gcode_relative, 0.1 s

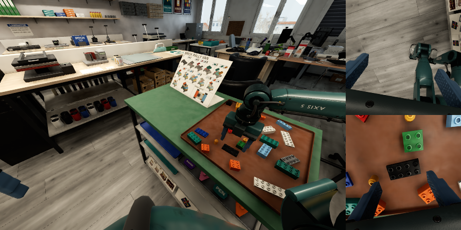R 352 -320 921, 0 0 -100, -82 -57 0, 75. L 271 331 1023, 1 0 -100, 1 -100 0, 110. Base. Head -13 38. Camera 113 -19 1296, 77 -17 -62, -22 -98 0

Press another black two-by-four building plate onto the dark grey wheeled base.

T1 G91 G1 X0.2 Y-1.0 Z-3.3
